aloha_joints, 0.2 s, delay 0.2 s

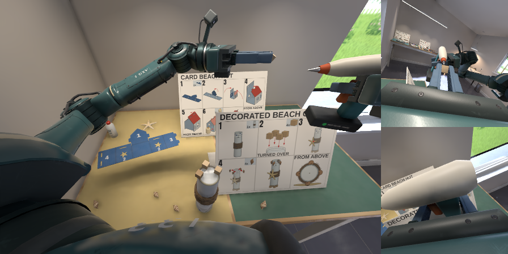R joints 62 43 -40 125 39 -81 -136, 538 -154 392, 87 24 -43, 26 -96 0, 55. L joints 61 43 -47 100 -36 41 -52, 494 41 445, 10 -99 13, -98 -7 17, 15. Torso joints 471. Base. Camera 104 36 564, 65 32 -69, 44 -90 0
[1.063, 0.744, -0.823, 1.738, -0.626, 0.723, -0.900, 0.14, 1.079, 0.752, -0.702, 2.183, 0.672, -1.422, -2.374, 0.50, 0.471, 0.000, 0.000, 0.000]

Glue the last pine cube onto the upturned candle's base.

[1.193, 0.652, -0.987, 1.712, -0.810, 0.703, -0.906, 0.11, 1.080, 0.751, -0.702, 2.184, 0.673, -1.423, -2.373, 0.48, 0.471, 0.000, 0.000, 0.000]
